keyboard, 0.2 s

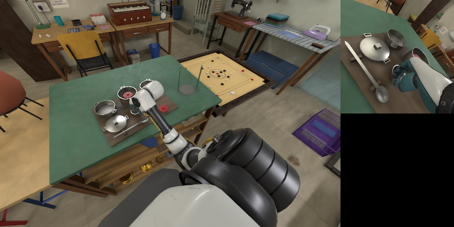R -160 550 432, 0 100 0, -87 0 49, 0, tips 16 39 124, 23 55 124, 7 53 125, -10 40 61, -21 39 55. Base. Camera 586, 2 79 62, 100 -3 0

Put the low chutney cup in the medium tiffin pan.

> thumb 0 1 0 ring 0 0 -2 little 0 1 -2
